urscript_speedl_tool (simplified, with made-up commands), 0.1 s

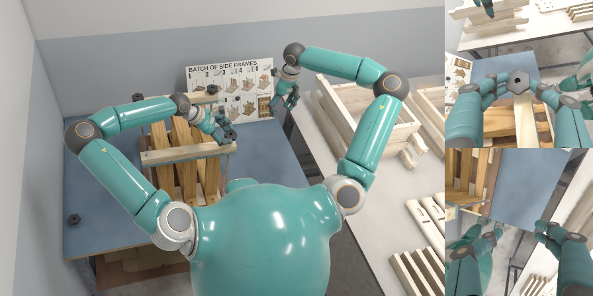R 270 937 989, 0 100 0, 80 0 60, 53, tips 0 -36 145, 12 34 146, -12 35 147. L 84 967 885, 70 70 16, 9 14 -99, 32, tips 0 25 145, 12 -23 146, -12 -25 146. Base. Camera 1360, 5 76 65, 100 -7 0

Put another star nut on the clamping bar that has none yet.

right: speedl(in_tool([0.000, 0.000, 0.000, 0.00, 0.00, 0.00]), a=5)
right: rq_move(147)
right: set_thumb([0.000, 0.000, 0.000])
right: set_index([0.000, 0.000, 0.000])
right: set_middle([0.000, 0.000, 0.000])
left: speedl(in_tool([-0.005, 0.003, -0.002, 0.00, 0.00, 0.00]), a=5)
left: rq_move(221)
left: set_thumb([0.000, 0.000, 0.000])
left: set_index([0.000, 0.000, 0.000])
left: set_middle([0.000, 0.000, 0.000])
set_base([0.000, 0.000, 0.00])
